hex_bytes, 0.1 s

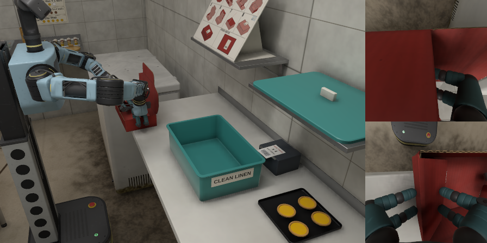R -221 726 1303, -10 96 27, -35 -29 89, 35, tips 19 -22 109, 19 29 113, -19 29 113, -19 -23 109. L -284 740 1488, 51 84 18, -33 0 94, 0, tips 19 6 108, 19 -7 108, -19 -7 108, -19 6 108. Base. Camera 1602, -1 48 87, 100 1 0

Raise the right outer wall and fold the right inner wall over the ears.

8057E58158618007FEB8E8008117FF8008008008008008008008107FE800800800800800800FFF800800800800800800800800800800800800800800800
